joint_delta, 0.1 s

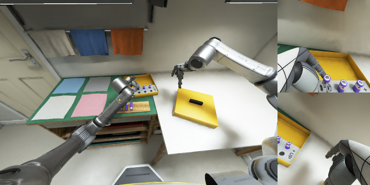R joints 53 70 -36 109 -118 79 -134, 612 -285 177, 0 0 -100, 100 0 0, 74, tips 9 -10 133, 17 112 134, 7 47 80, -11 44 71. L joints 34 12 -37 104 7 -72 88, 691 -33 79, 22 -65 -73, -95 -32 0, 6, tips 16 -35 134, 17 -65 136, 7 -48 69, -11 -46 62. Torso joints 663. Base. Head -4 45. Camera 136 -7 563, 70 -4 -71, -6 -100 0

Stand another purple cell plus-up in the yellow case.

R500500500500500500500499t500500500i500500500m500500500r500500500 L492499498495494510499494t502494499i501506498m500500500r500500500
